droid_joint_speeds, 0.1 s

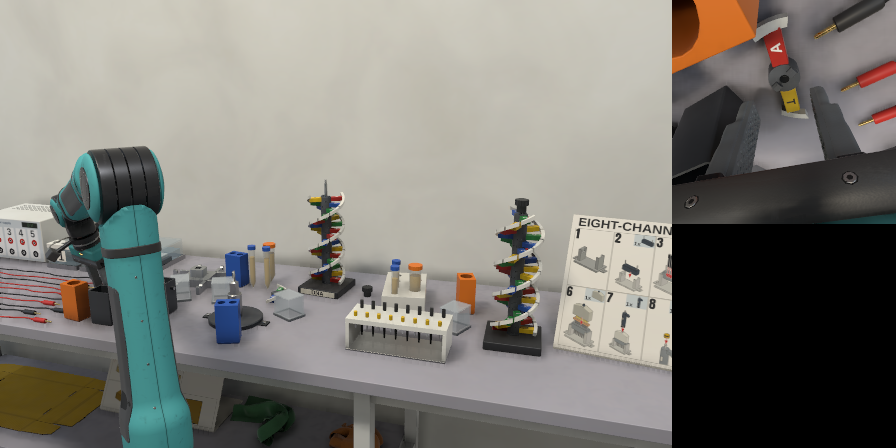R joints -68 4 106 -15 66 75, 345 574 54, 26 -1 -97, 2 100 0, 42. Base. Camera -493 -777 590, 78 57 -25, 58 -81 -1

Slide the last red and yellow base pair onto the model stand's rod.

[0.01, 0.01, 0.04, 0.00, -0.05, 0.00, 0.62, 0.000, 0.000, 0.00]
